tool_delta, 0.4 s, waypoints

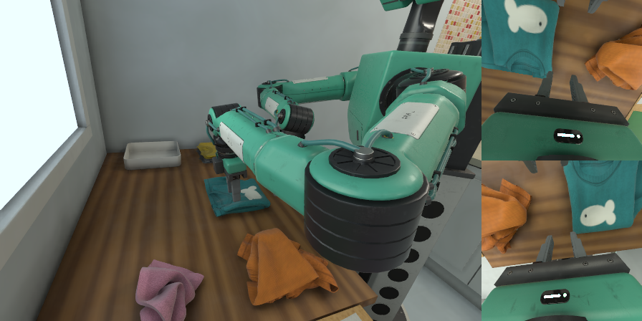R 127 343 584, -14 99 -5, -33 0 94, 35. L 9 343 543, 14 99 6, 33 1 -94, 35. Base. Camera 1227, 3 41 91, 100 -8 0

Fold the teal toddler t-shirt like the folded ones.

R507518502501501500500 L486490495500500500500 B500500500
